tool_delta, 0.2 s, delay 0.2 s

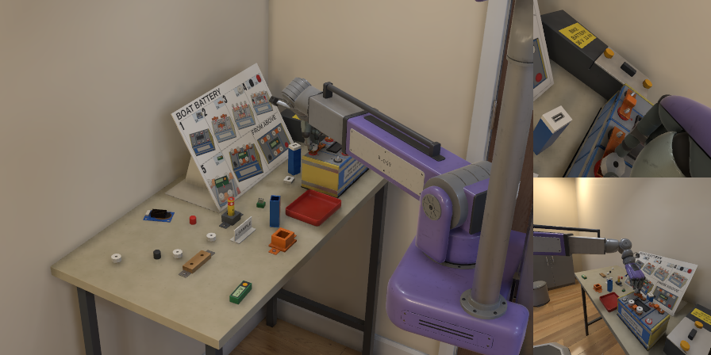R 138 1109 2091, -1 100 0, 60 0 80, 3, tips 15 31 122, 15 65 123, 7 32 70, -8 29 65, -17 31 57. Base. Camera 1245, 0 50 86, 100 0 0

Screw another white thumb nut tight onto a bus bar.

R500500500499499609497t502513496i501490498m500500500r500500498l501500501 B500500500
